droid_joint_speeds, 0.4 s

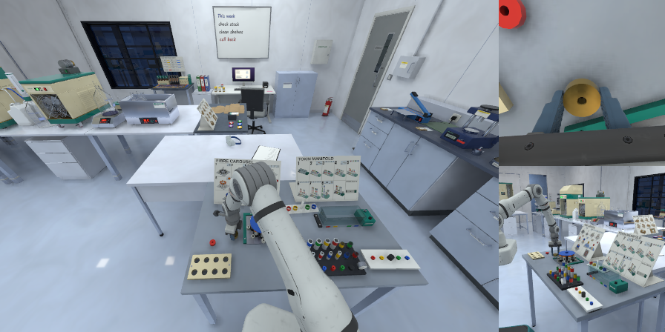R joints -45 58 95 0 27 -49, 460 393 26, 0 0 -100, 100 7 0, 42. Torso joints 592. Base. Camera 8 176 857, 77 22 -60, 28 -96 0

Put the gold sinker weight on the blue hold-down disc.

[0.19, -0.34, 0.15, 0.03, 0.19, -0.42, 0.68, 0.000, 0.000, 0.000, 0.000]
